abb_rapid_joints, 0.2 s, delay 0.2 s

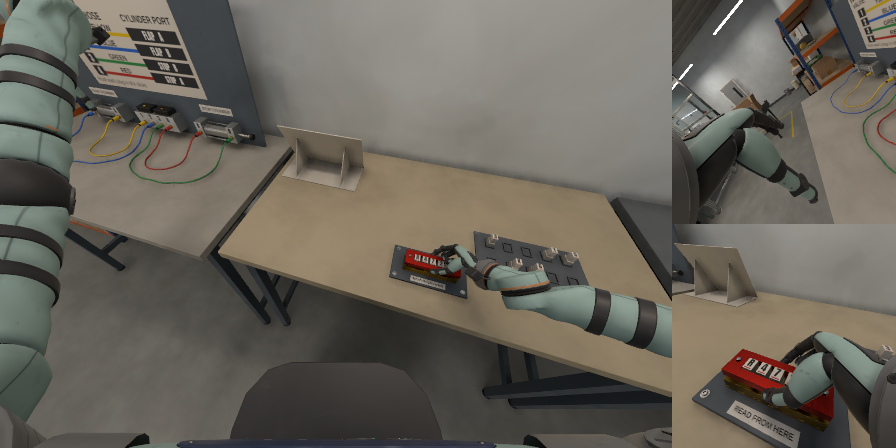R joints 19 82 -51 125 13 -32 133, 408 -259 906, 20 61 -77, 96 -30 1, 25, tips 13 13 104, 12 64 105, 5 38 53. L joints 77 50 -13 46 31 -116 105, 614 579 1231, 19 29 -94, -6 -95 -31, 81, tips 13 10 103, 18 -89 104, 3 -89 105. Torso joints 303. Base. Head 0 47. Camera 108 0 1427, 64 0 -77, 0 -100 0
T_ROB_R: MoveAbsJ [18.7,81.7,-51.3,125.1,12.7,-32.1,132.8], vmax, fine, tool0;
T_ROB_R: g_MoveTo 24.9;
T_ROB_R: Set_thumb [12.6,13.3,104.4];
T_ROB_R: Set_index [12.5,63.6,105.4];
T_ROB_R: Set_middle [5.4,38.0,52.7];
T_ROB_L: MoveAbsJ [77.2,49.9,-13.1,45.6,30.8,-115.8,104.6], vmax, fine, tool0;
T_ROB_L: g_MoveTo 80.6;
T_ROB_L: Set_thumb [12.7,10.3,103.3];
T_ROB_L: Set_index [17.8,-89.0,104.3];
T_ROB_L: Set_middle [3.4,-89.5,105.3];
Set_torso [302.9];
Set_base [0.0,0.0,0.0];
Set_head [0.1,46.5];

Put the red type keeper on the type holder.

T_ROB_R: MoveAbsJ [18.0,80.7,-51.2,124.2,11.8,-31.8,132.6], vmax, fine, tool0;
T_ROB_R: g_MoveTo 22.6;
T_ROB_R: Set_thumb [13.1,13.3,104.4];
T_ROB_R: Set_index [12.7,63.8,105.4];
T_ROB_R: Set_middle [5.4,38.0,52.6];
T_ROB_L: MoveAbsJ [77.2,49.9,-13.2,45.5,30.8,-115.7,104.5], vmax, fine, tool0;
T_ROB_L: Set_thumb [12.7,10.2,103.3];
Set_base [0.0,0.1,0.0];
